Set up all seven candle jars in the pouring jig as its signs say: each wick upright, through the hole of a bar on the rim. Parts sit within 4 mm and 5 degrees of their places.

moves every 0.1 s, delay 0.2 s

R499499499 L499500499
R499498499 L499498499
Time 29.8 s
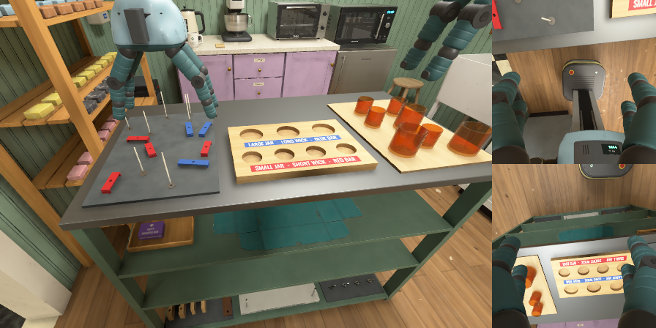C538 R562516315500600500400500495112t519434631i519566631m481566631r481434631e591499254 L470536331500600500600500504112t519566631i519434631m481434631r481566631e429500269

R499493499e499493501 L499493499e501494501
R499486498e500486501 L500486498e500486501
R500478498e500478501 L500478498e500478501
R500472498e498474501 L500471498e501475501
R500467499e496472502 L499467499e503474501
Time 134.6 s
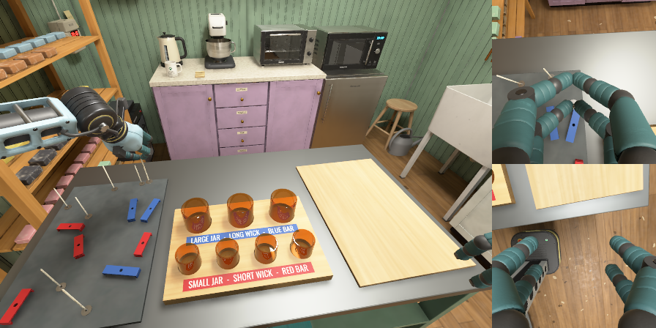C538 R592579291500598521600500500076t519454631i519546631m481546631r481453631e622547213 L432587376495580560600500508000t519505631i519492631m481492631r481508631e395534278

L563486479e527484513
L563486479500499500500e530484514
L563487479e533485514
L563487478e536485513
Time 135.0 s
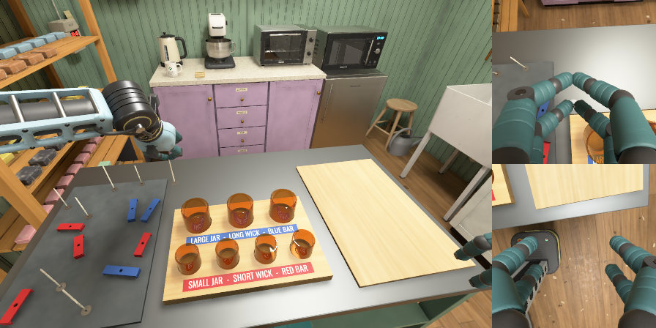C538 R592579291500598521600500500076t519454631i519546631m481546631r481453631e622547213 L454583369495580560600501508000t519505631i519492631m481492631r481508631e404528282

L563487478e539486512
L563489478500500499500
L563495479
L560505480
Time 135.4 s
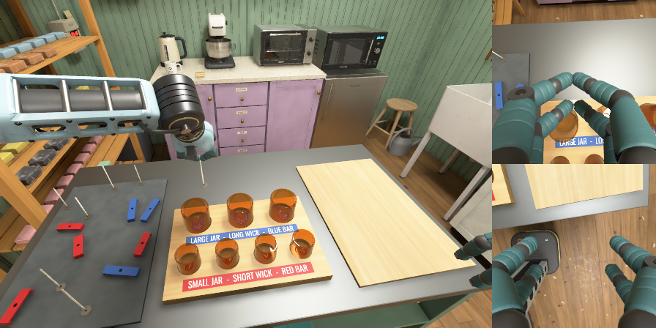C538 R592579291500598521600500500076t519454631i519546631m481546631r481453631e622547213 L476578362494580560600501509000t519505631i519492631m481492631r481508631e417522286

L546525484
L530543489500499499500
L514552494
L504551497e512518511
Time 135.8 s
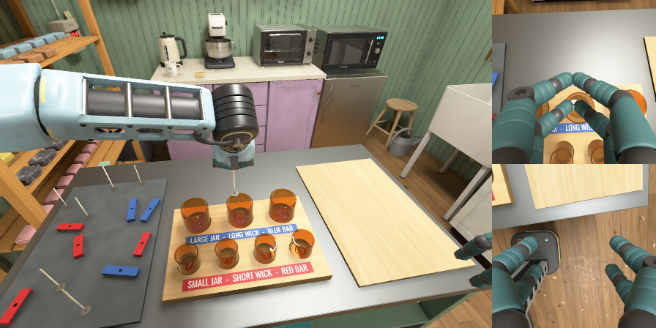C538 R592579291500598521600500500076t519454631i519546631m481546631r481453631e622547213 L494585357494580560600500510000t519505631i519492631m481492631r481508631e429524291

L500542498
L499531498
L499518498
hold
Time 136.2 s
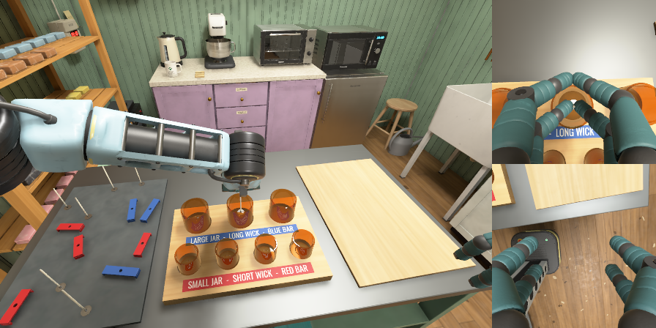C538 R592579291500598521600500500076t519454631i519546631m481546631r481453631e622547213 L495602356494580560599500510000t519505631i519492631m481492631r481508631e433530294

hold
hold
hold
hold
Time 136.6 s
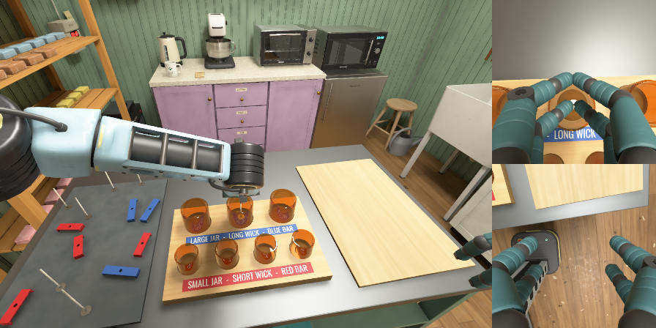C538 R592579291500598521600500500076t519454631i519546631m481546631r481453631e622547213 L495603356494580560599500510000t519505631i519492631m481492631r481508631e433531295

hold
L498499499
hold
hold
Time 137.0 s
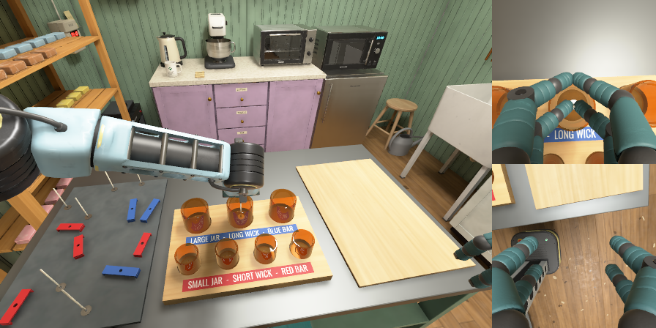C538 R592579291500598521600500500076t519454631i519546631m481546631r481453631e622547213 L495603356494580560599500510000t519505631i519492631m481492631r481508631e433531295

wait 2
L499502499
L498505498
L498507498
L498507498
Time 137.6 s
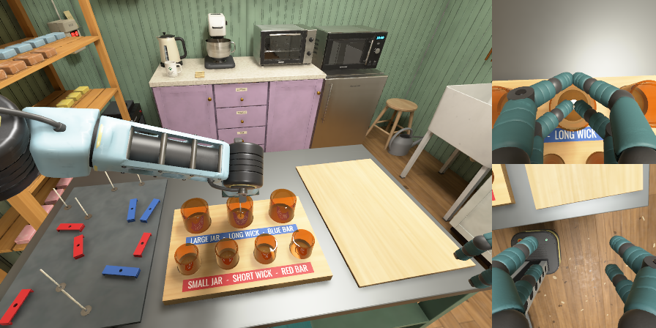C538 R592579291500598521600500500076t519454631i519546631m481546631r481453631e622547213 L495603356494580560599500510000t519505631i519492631m481492631r481508631e433531295

hold
hold
L499500499
Lt500499499
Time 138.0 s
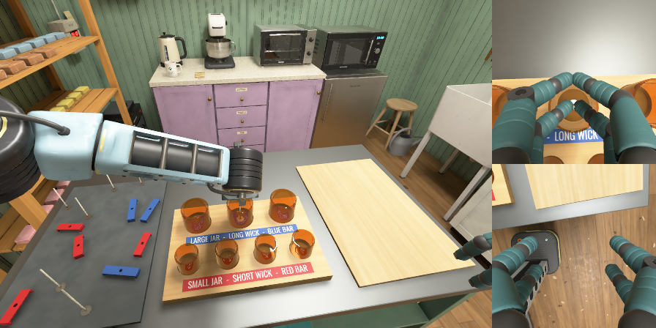C538 R592579291500598521600500500076t519454631i519546631m481546631r481453631e622547213 L495606356494580560599500510000t519505631i519492631m481492631r481508631e433532295

hold
Li500503499
Lt500498499
Lt500499499i500502499m500503498r500497498
Lt500504500i500497500m500499499r500502499
Lt500510501i500492501m500494500r500507500
Lt500511501i500491501m500492501r500508501
Lm500493500r500506500
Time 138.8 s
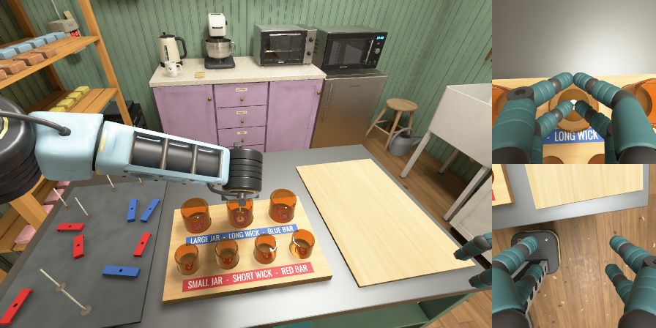C538 R592579291500598521600500500076t519454631i519546631m481546631r481453631e622547213 L495606356494580560599500510004t519509631i519489631m481490631r481510631e433532295

Lt500503500i500497500m500496500
hold
Lt500499500i500501500r500501500
L499494499
L499484499
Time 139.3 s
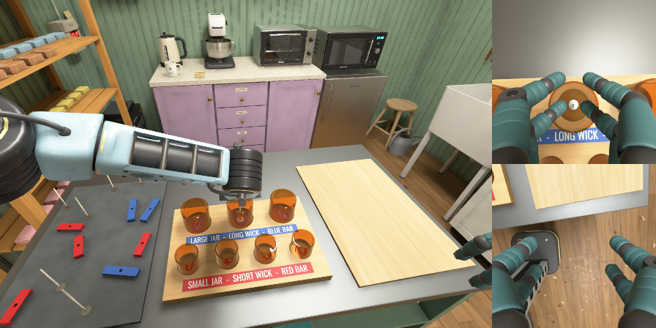C538 R592579291500598521600500500076t519454631i519546631m481546631r481453631e622547213 L495606356494580560599500510016t519516631i519484631m481484631r481516631e433532295

L496472500
L490461503500501500500
L478461508500502500500
L461469516500502500500
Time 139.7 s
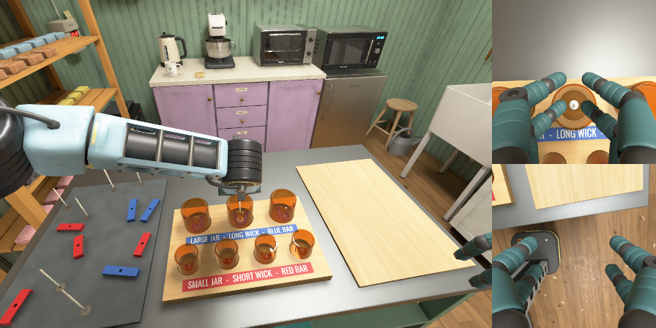C538 R592579291500598521600500500076t519454631i519546631m481546631r481453631e622547213 L493596357495580560600500509015t519516631i519484631m481484631r481516631e431528293

L448483522500503500500
L441494526500503500500e462503489
L440502526500503500500
L440506526500503500500
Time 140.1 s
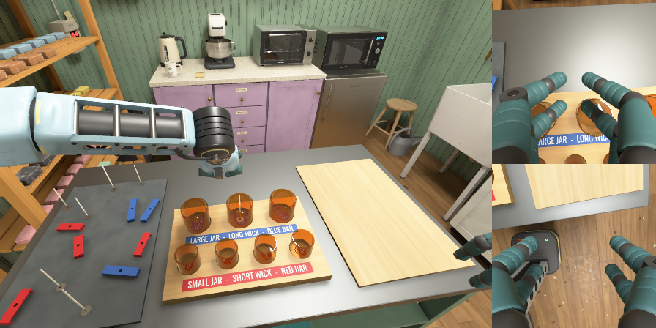C538 R592579291500598521600500500076t519454631i519546631m481546631r481453631e622547213 L479590364497580560600500506015t519516631i519484631m481484631r481516631e418527290

L441508525500503501500
L440508526500503501500
L440508526501503500500
L439508526501503500500
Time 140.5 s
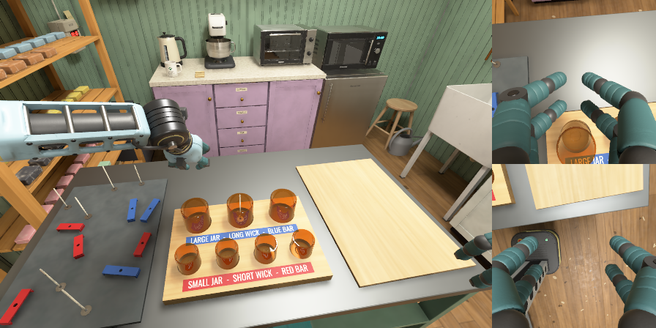C538 R592579291500598521600500500076t519454631i519546631m481546631r481453631e622547213 L458592373498580560600500502015t519516631i519484631m481484631r481516631e407531286

L439508525501503500500
L440508525500503500500e487514496
L441508525500503500500
L441507526501503500500
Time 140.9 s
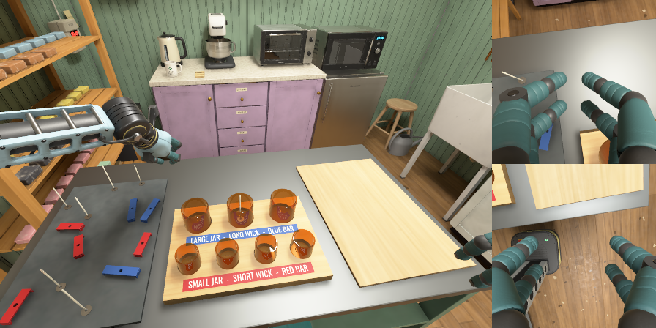C538 R592579291500598521600500500076t519454631i519546631m481546631r481453631e622547213 L438595382501580560600500498015t519516631i519484631m481484631r481516631e400537283

L444507524501503501500
L450506522
L459505517501502500500
L468504513
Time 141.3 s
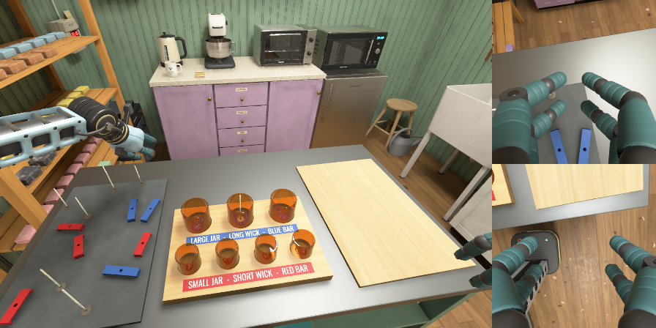C538 R592579291500598521600500500076t519454631i519546631m481546631r481453631e622547213 L418598391503580560600500495015t519516631i519484631m481484631r481516631e399543284

L479502508501501500500
L489501504
hold
hold
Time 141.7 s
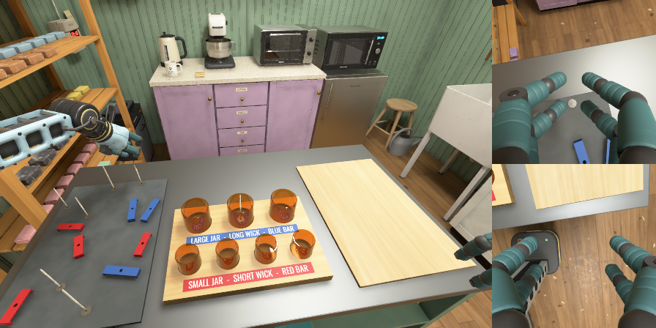C538 R592579291500598521600500500076t519454631i519546631m481546631r481453631e622547213 L409600395504580560600500493015t519516631i519484631m481484631r481516631e400547286

L500499499
hold
L500503499
L500511499
L500520499
L500526498
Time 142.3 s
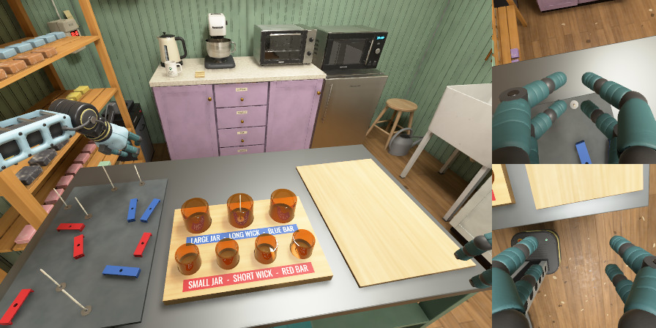C538 R592579291500598521600500500076t519454631i519546631m481546631r481453631e622547213 L409601395504580560600500493015t519516631i519484631m481484631r481516631e400548286

L500526498
L500523498
L500516499
hold
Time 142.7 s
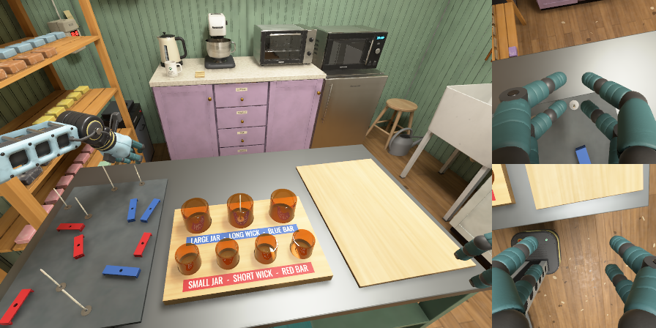C538 R592579291500598521600500500076t519454631i519546631m481546631r481453631e622547213 L409609395504580560600500493015t519516631i519484631m481484631r481516631e400552287

hold
hold
hold
hold
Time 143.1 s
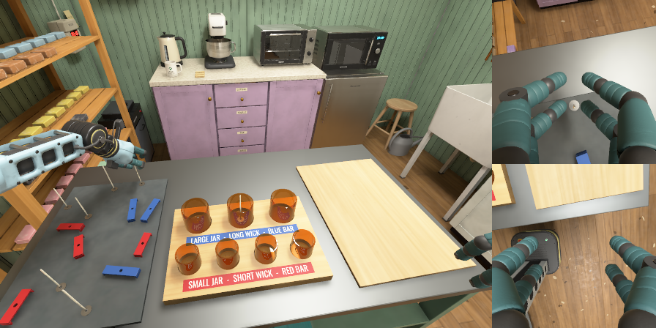C538 R592579291500598521600500500076t519454631i519546631m481546631r481453631e622547213 L409612395504580560600500493015t519516631i519484631m481484631r481516631e400553287

hold
hold
L501500498
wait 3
Lt500495500i500506500m500505500r500496500
hold
Lt500495500i500506500m500505500r500496500
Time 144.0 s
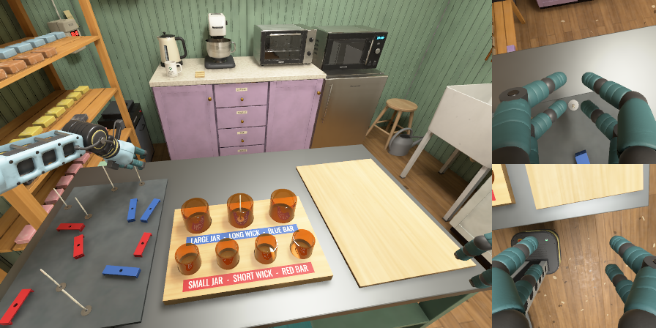C538 R592579291500598521600500500076t519454631i519546631m481546631r481453631e622547213 L410612395504580560600500493013t519515631i519485631m481484631r481515631e400553287

Lt500495500i500506500m500505500r500496500
Lt500495500i500506500m500505500r500496500
Lt500495500i500505500m500505500r500496500
Lt500496500m500505500r500496500
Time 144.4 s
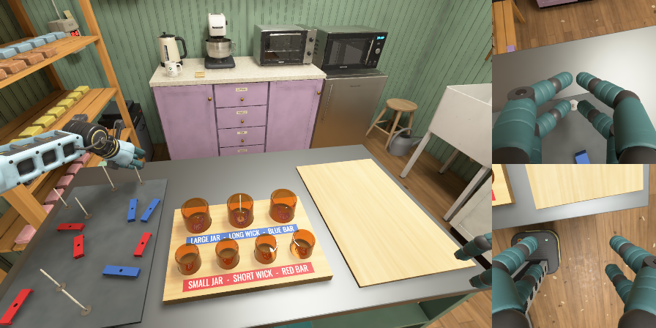C538 R592579291500598521600500500076t519454631i519546631m481546631r481453631e622547213 L409612395504580560600500493000t519508631i519493632m481491631r481510631e400553287

Lt500498500i500502499m500501500r500499500
Lt500496498i500507497m500505498r500495498
hold
Lt500495498i500508497m500506498r500494498
Li500508497m500506498
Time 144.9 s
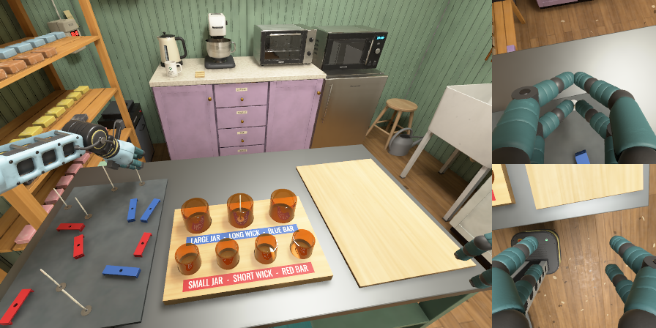C538 R592579291500598521600500500076t519454631i519546631m481546631r481453631e622547213 L409612395504580560600500493000t519506631i519494632m481493631r481509631e400553287

hold
hold
Lt500496498i500507497
hold
hold
Lt500497498
hold
Li500506497
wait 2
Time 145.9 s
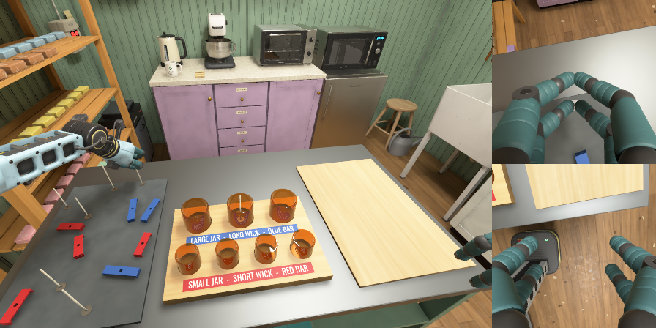C538 R592579291500598521600500500076t519454631i519546631m481546631r481453631e622547213 L410612395504580560600500493000t519507630i519494631m481493632r481509631e400553287

hold
Li500505497
Lt500497498
hold
hold
Lt500498499
hold
Li500504498
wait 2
L503490497
L508480494
L521472488500501500500
L534471481
L546474475499502500500t500498499e495473490
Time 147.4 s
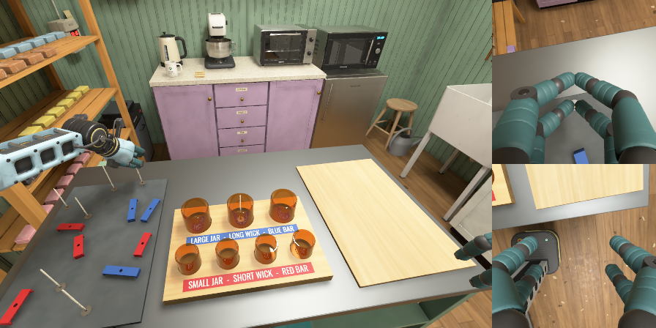C538 R592579291500598521600500500076t519454631i519546631m481546631r481453631e622547213 L411608394504580560600500493000t519507631i519494631m481493632r481509631e399549285

L553477472500502500500
L557480470500503500500
L558481469
L558482469499502500500
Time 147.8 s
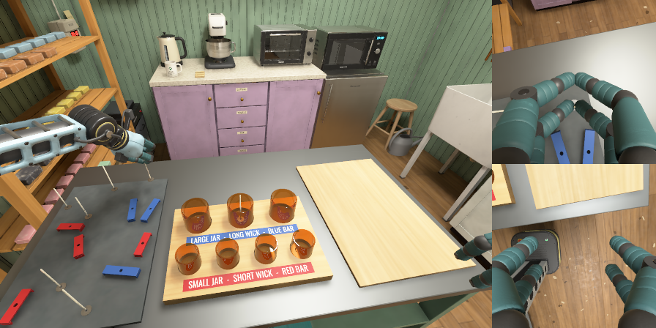C538 R592579291500598521600500500076t519454631i519546631m481546631r481453631e622547213 L427599386505579561600500491000t519507630i519494631m481493632r481509631e397540282

L558483469499502500500
L559483469499503500500e514481503
L559482469e517480504
L559482469499502499500t500498499i500503498e520481505
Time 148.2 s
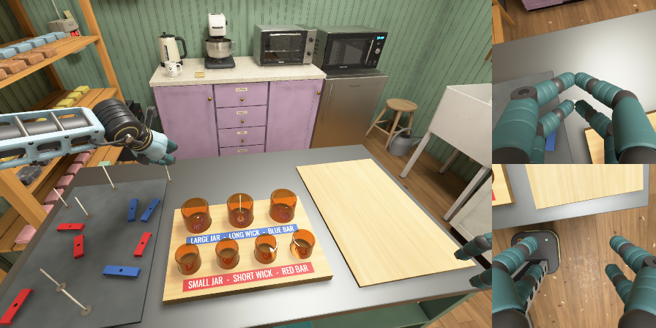C538 R592579291500598521600500500076t519454631i519546631m481546631r481453631e622547213 L447593376506579560599501489000t519507630i519494631m481493632r481509631e400534282

L558483468499502499500e522482506
L558483469500503499500
L558482469500503500500
L557482469
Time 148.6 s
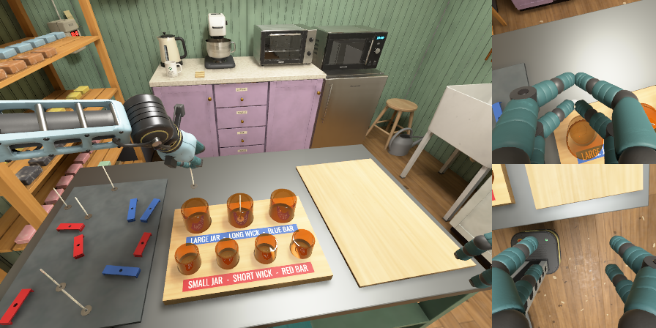C538 R592579291500598521600500500076t519454631i519546631m481546631r481453631e622547213 L468587366508580560599500487000t519507630i519494630m481493632r481509631e407527284

L557482469500502500500
L557482469500502500500
L558482469500503499500e539485504
L557482469
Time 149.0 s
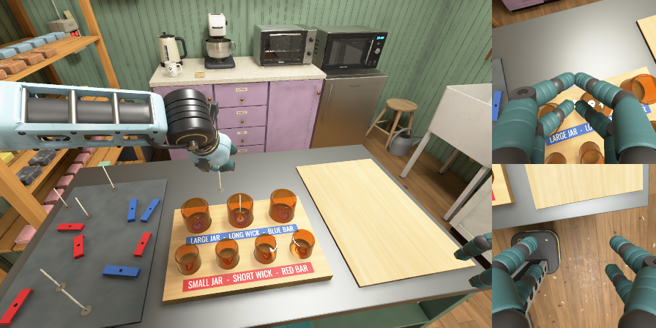C538 R592579291500598521600500500076t519454631i519546631m481546631r481453631e622547213 L488581355509580560599501484000t519507630i519494630m481493632r481509631e419522287

L557483469500503499500
L557483469
L557485469500502500500
L557490469500502500500
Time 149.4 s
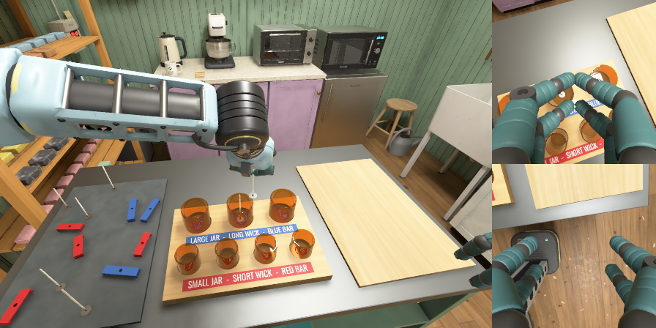C538 R592579291500598521600500500076t519454631i519546631m481546631r481453631e622547213 L509575345511580559598500481000t519507630i519494630m481493632r481509631e433517287

L555500470500503500500
L544520476500503499500
L530541483e531512503
L514556491500502499500
